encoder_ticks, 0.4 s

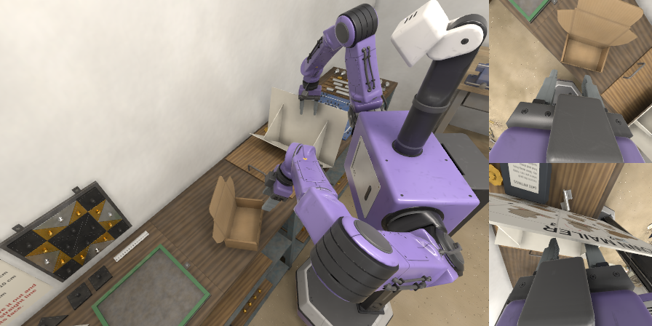R joints 166 4 -63 129 31 -54 40, 223 -515 272, -2 7 -100, -98 18 3, 50. L joints 134 24 67 126 -63 -80 120, 407 23 313, 43 -1 -90, -2 -100 0, 50. Torso joints 820. Base. Camera 386 493 976, 12 -69 -72, -99 -8 -9
3932,2098,1332,3512,2396,1436,2501,50,3570,2316,2810,3484,1336,1140,3416,50,820,0,0,2048

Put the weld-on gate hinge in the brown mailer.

3934,2104,1318,3507,2430,1426,2488,50,3571,2316,2811,3484,1337,1140,3416,50,820,0,0,2048
